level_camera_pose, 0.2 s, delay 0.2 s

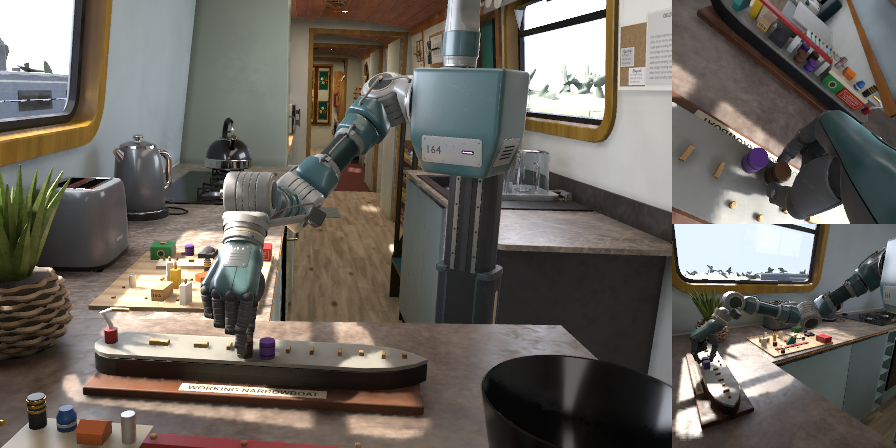R -116 350 796, 1 100 -4, -8 -4 -100, 10, tips 15 29 124, 15 64 125, 7 45 63, -11 43 56, -22 42 51. Base. Camera 419, 1 21 98, 100 -4 0
R471587449501600496492496400010t500500500i500500500m500500500r500500500l500500500 B500500500

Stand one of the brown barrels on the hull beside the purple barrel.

R471582450501600496492496400019t500494500i500505500m500500506r500499504l501498503
